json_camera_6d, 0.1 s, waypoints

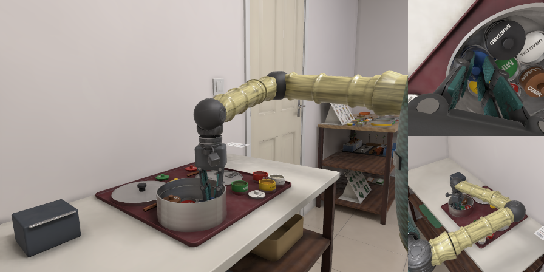R 24 169 760, 4 98 17, -98 0 22, 17. Base. Camera 361, -4 -98 -17
{"arm": {"position": [0.024, 0.169, 0.760], "rotation": [-0.217, 0.176, -0.960, -0.976, -0.002, 0.220], "gripper": 0.017}, "base": [0.000, 0.000, 0.000]}

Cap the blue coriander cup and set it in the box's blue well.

{"arm": {"position": [0.024, 0.168, 0.760], "rotation": [-0.212, 0.173, -0.962, -0.976, 0.002, 0.216], "gripper": 0.017}, "base": [0.000, 0.000, 0.000]}
